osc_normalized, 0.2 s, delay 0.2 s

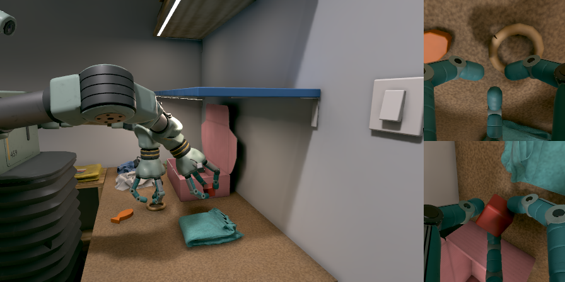R 641 -61 92, 56 8 -83, -79 34 -51, 31, tips 0 -22 145, 22 12 146, -21 12 146. L 462 15 34, 0 0 -100, 50 86 0, 26, tips 0 21 132, 18 -11 133, -18 -10 133. Base. Camera 463 -840 385, 23 96 -17, 97 -23 1

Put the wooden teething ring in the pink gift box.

[0.000, -0.005, -0.003, 0.000, 0.000, 0.000, 0.77, 0.000, 0.028, -0.013, 0.019, -0.025, 0.006, -0.018, -0.030, 0.006, 0.000, 0.000, -0.021, 0.000, 0.000, 0.000, 0.63, 0.000, 0.000, 0.000, 0.000, 0.000, 0.000, 0.000, 0.000, 0.000, 0.000, 0.000, 0.000]
